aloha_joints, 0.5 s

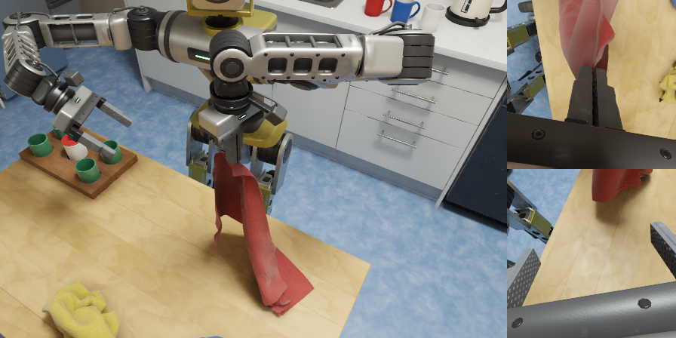R joints 91 63 -83 115 -44 67 -67, 354 -109 1112, -19 75 -63, 93 34 12, 110. L joints 136 46 -110 111 -56 93 -50, 364 183 1177, 0 0 -100, 94 -34 0, 2. Torso joints 448. Base. Camera 832 422 1691, -64 -27 -72, -40 92 1
[2.381, 0.807, -1.916, 1.934, -0.973, 1.630, -0.872, 0.02, 1.597, 1.099, -1.452, 2.004, -0.771, 1.166, -1.178, 1.00, 0.448, 0.000, 0.000, 0.000]

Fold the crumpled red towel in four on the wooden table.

[2.431, 0.681, -1.881, 1.820, -0.878, 1.671, -0.670, 0.00, 1.407, 1.244, -1.423, 2.055, -0.580, 0.967, -1.323, 1.00, 0.448, 0.000, 0.000, 0.000]
